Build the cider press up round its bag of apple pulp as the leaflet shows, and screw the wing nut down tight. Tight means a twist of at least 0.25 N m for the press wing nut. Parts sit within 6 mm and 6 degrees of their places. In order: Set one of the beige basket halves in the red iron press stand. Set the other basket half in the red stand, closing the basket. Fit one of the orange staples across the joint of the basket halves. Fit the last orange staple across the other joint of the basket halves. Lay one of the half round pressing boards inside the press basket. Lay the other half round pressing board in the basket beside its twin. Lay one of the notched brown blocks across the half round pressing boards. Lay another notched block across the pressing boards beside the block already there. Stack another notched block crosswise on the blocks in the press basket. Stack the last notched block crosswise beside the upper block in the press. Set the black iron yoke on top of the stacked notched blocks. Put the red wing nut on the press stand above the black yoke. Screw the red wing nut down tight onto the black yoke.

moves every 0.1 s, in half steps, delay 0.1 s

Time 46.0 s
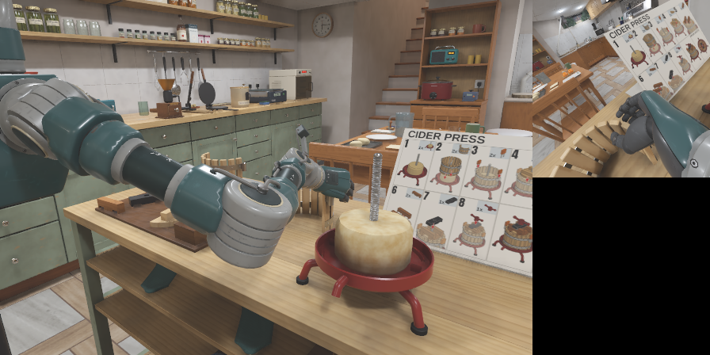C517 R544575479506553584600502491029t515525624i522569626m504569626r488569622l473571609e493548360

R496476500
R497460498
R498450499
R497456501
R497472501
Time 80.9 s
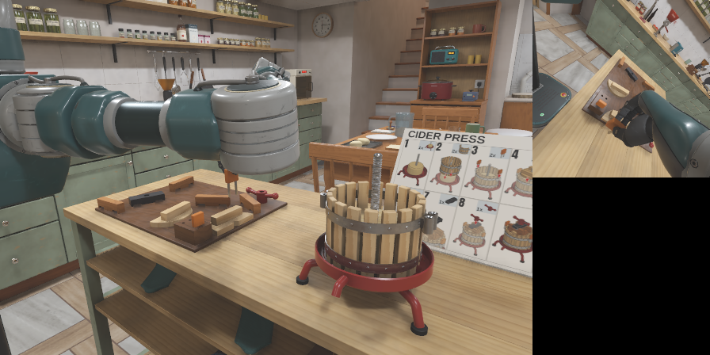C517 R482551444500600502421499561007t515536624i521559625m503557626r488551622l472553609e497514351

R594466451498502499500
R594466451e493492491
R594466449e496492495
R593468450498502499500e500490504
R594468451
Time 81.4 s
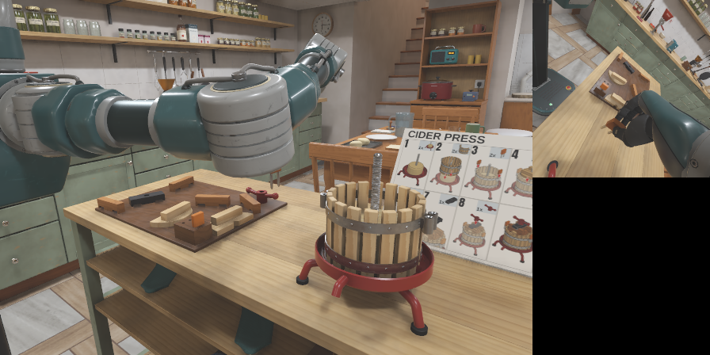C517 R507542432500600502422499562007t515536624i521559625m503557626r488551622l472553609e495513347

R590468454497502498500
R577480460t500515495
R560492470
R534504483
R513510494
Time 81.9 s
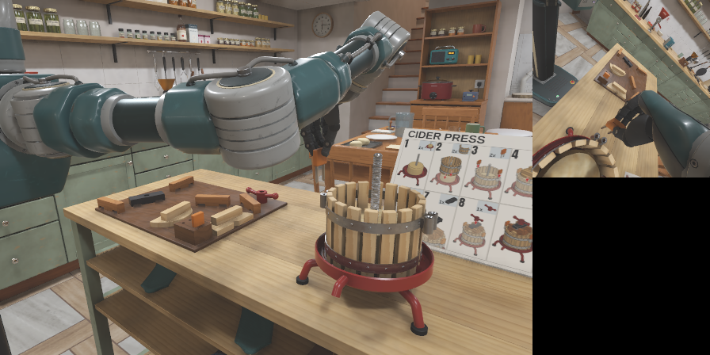C517 R528537421500600501423500563007t515536624i521558625m503557626r488551622l472553609e497511351

R501508498
hold
hold
R496504502500496500500
R498510503502492501500
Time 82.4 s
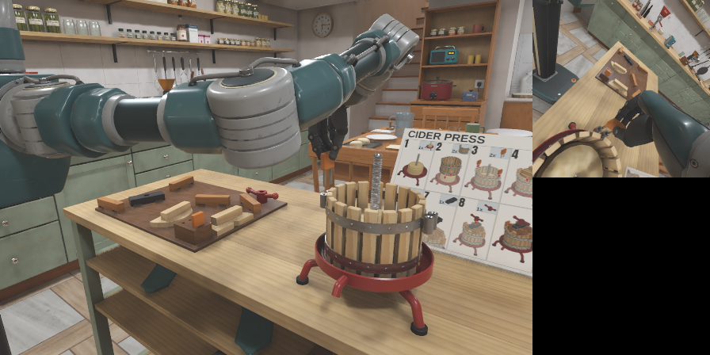C517 R531538420501600500422501563007t515536624i521558625m503557626r488551622l472553609e497512351

R498516503502490501500
R498520503500490500500
R496524502
R497528501500498500500
R497534501
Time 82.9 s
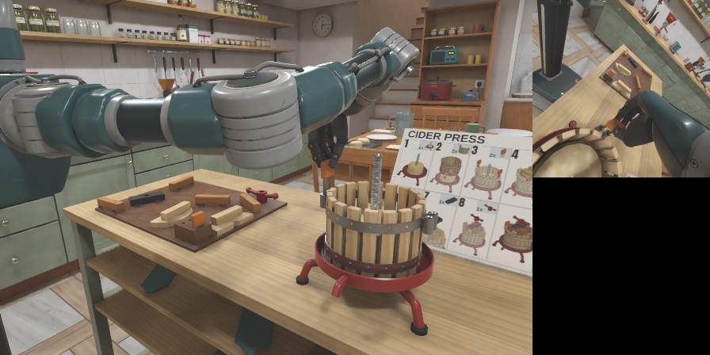C517 R531544421500600501418500557007t515536624i521558625m503557626r488551622l472553609e498512353

R497536501
R497530501
R497522498
hold
hold
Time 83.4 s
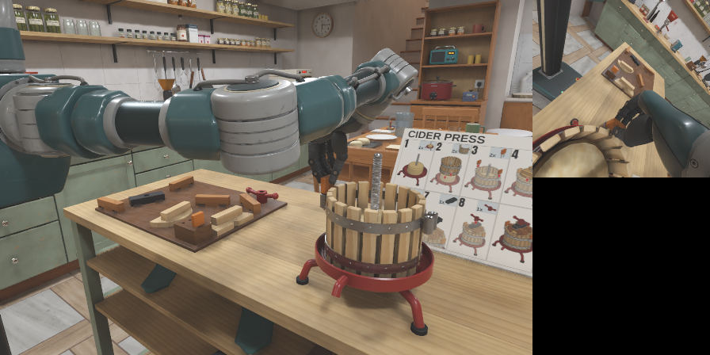C517 R531551421500600501418499558007t515536624i521558625m503557626r488551622l472553609e497514352

R497502501
hold
Rt500511497i500493498m501495498
Rt500504499i500498499m500498499
Rt500499500i500501500m500501500r500501500l500501500
Rt500499500i500502500m500502500r500502500l500502500
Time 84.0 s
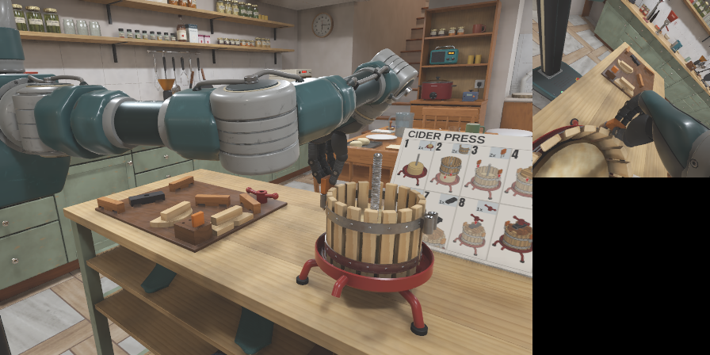C517 R531551421500600501418499557008t515535625i521559625m503557626r488551622l472553609e497514352

Rt500499500i500502500m500502500r500503500l500503500
Rt500498500i500502500m500502500r500503500l500503500
Rt500495500i500505500m500506500r500507500l500507500
Rt500493499i500505500m500507499r500512500l500509500
Rt500493499i500503500m500505499r500510500l499510500
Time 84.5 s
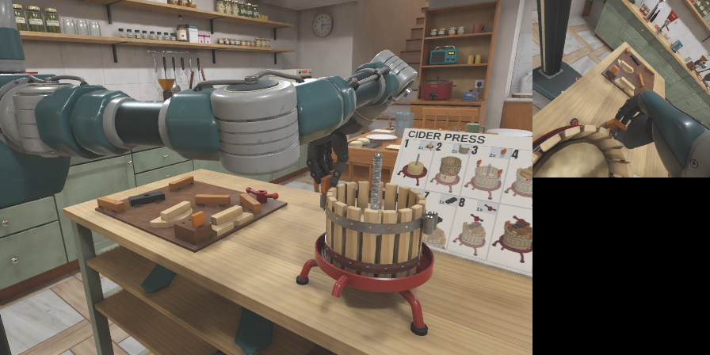C517 R531552421500600501418500557017t515531625i521563625m503563626r488558621l473560609e497514352

Rt500497500l500506500
R497496501t500501500m501500500l500503500
R497486501
R496474500
R496458500
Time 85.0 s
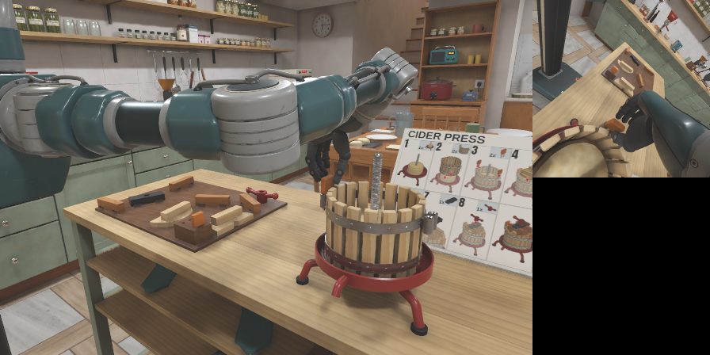C517 R531550421500600501418499557023t515528624i521565625m504566625r488566621l472568609e497514352

R496450500
R497458501
R497472501
R497486501
hold
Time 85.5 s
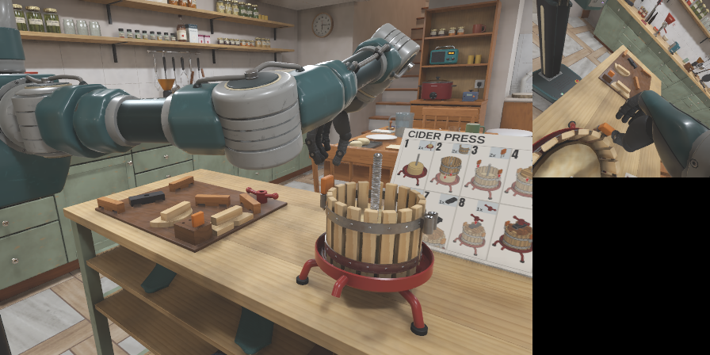C517 R531541421500600501418500558022t515528624i521565625m504566625r488566621l472568609e498512353

R497498498
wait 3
B500502504
B501506516
B501513533
B501519549
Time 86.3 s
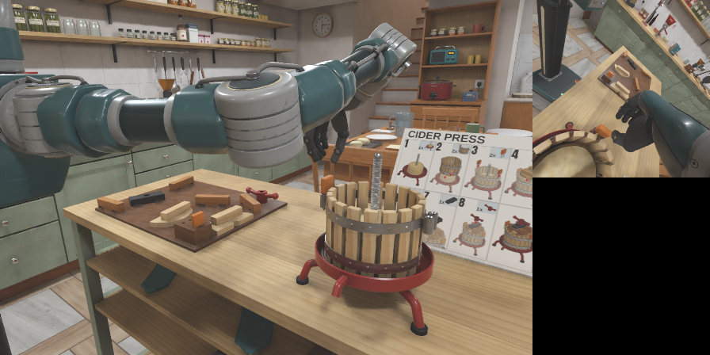C517 R529541425500600501417499555022t515528624i521565625m504566625r488566621l472568609e498512356

B501525562
B502528569
B502529572
B502527569
B501524561
